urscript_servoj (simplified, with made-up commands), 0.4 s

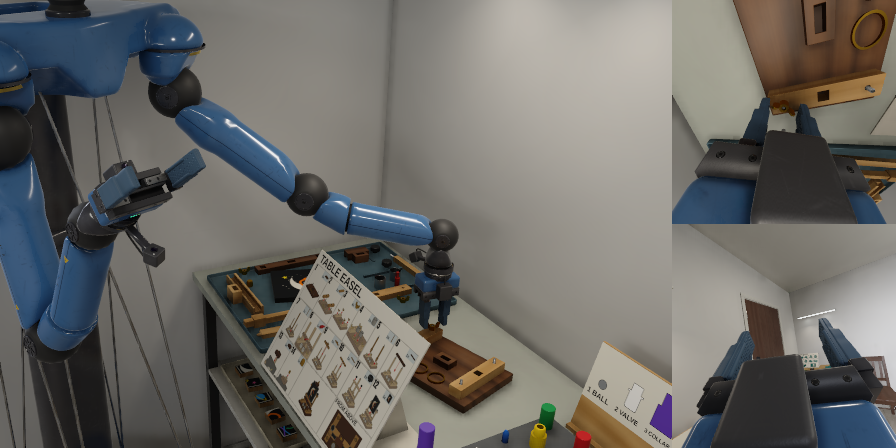R joints 8 10 144 -1 -28 0, 528 -278 641, 80 -11 59, -14 -99 0, 94. L joints 26 47 35 0 -83 -65, 623 476 73, 0 0 -100, -63 -78 0, 40. Torso joints 707. Base. Camera 1155 -900 943, -47 79 -40, 85 52 3
right: servoj([0.1374, 0.1743, 2.5138, -0.0092, -0.4866, 0.0030])
right: rq_move(0)
left: servoj([0.4484, 0.8272, 0.6178, 0.0041, -1.4459, -1.1271])
left: rq_move(147)
set_torso([0.707])
set_base([0.000, 0.000, 0.0000])

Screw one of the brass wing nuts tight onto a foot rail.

left: servoj([0.4472, 0.8181, 0.6359, 0.0031, -1.4519, -0.2321])
set_base([0.000, 0.000, 0.0002])
